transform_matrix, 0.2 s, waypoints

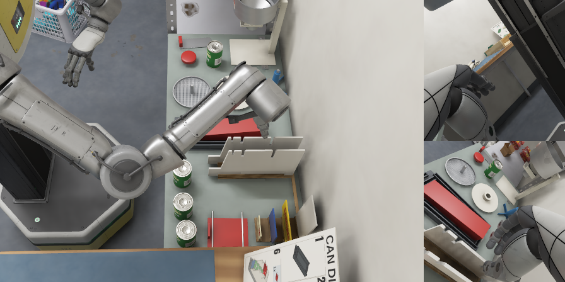R 719 -183 198, 22 -21 -95, 0 98 -21, 18, tips 16 33 134, 25 68 135, 7 67 135, -11 43 71. L 173 88 89, -19 -41 -89, 36 82 -45, 104, tips 9 10 133, 25 -112 135, 7 -113 135, -11 -113 131. Base. Camera 508 -772 1188, 6 49 -87, 100 -3 5
right matrix: -0.976 0.001 0.216 0.719 -0.045 0.978 -0.206 -0.183 -0.211 -0.211 -0.954 0.198; gripper: 0.018; thumb: 0.016 0.033 0.134; index: 0.025 0.068 0.135; middle: 0.007 0.067 0.135; ring: -0.011 0.043 0.071
left matrix: -0.914 0.360 -0.187 0.173 0.406 0.817 -0.409 0.088 0.006 -0.450 -0.893 0.089; gripper: 0.104; thumb: 0.009 0.010 0.133; index: 0.025 -0.112 0.135; middle: 0.007 -0.113 0.135; ring: -0.011 -0.113 0.131
base: 0.000 0.000 0.000

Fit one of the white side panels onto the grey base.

right matrix: -0.978 0.001 0.211 0.721 -0.045 0.976 -0.214 -0.188 -0.206 -0.219 -0.954 0.189; gripper: 0.016; thumb: 0.016 0.038 0.133; index: 0.025 0.067 0.135; middle: 0.007 0.066 0.135
left matrix: -0.914 0.359 -0.188 0.173 0.406 0.818 -0.408 0.088 0.007 -0.450 -0.893 0.089; middle: 0.006 -0.113 0.135
